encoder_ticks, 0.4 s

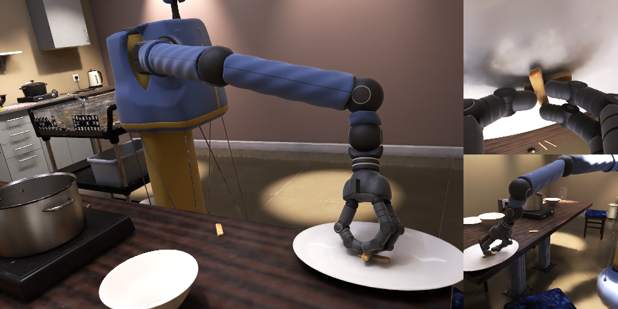R joints 87 31 -112 34 -71 -17 116, 1025 -693 776, 11 -56 -82, 93 -24 28, 5, tips 0 -16 159, 15 13 160, -15 9 159. Torso joints 627. Camera 1203 -1427 1251, -53 80 -29, 85 52 -14
3036,2398,779,2438,1237,1851,3363,5,0,-16,159,15,13,160,-15,9,159,627

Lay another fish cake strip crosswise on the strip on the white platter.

3036,2398,779,2437,1238,1851,3363,9,0,-19,159,15,15,160,-15,12,159,627
